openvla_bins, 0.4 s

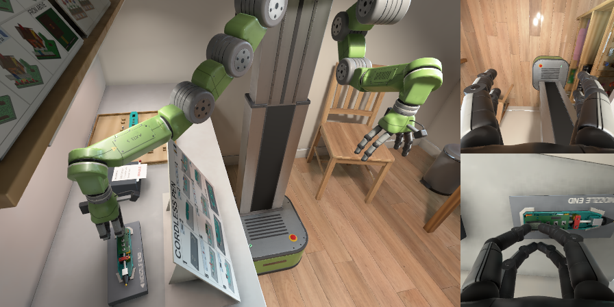R -336 223 749, -5 78 63, 35 60 -71, 10, tips 19 -17 147, 18 9 147, -18 6 147, -18 -6 147. L 487 -6 832, -5 77 63, -97 10 -20, 126, tips 18 74 147, 18 -74 147, -18 -74 147, -18 74 147. Base. Camera 734, 5 -77 -63

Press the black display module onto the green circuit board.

127 133 131 128 130 126 1 128 128 128 128 128 128 128 128 128 128 128 128 128 128 128 128 128 128 255 128 128 128 128 128 128 128 128 128 128 128 128 128 128 128
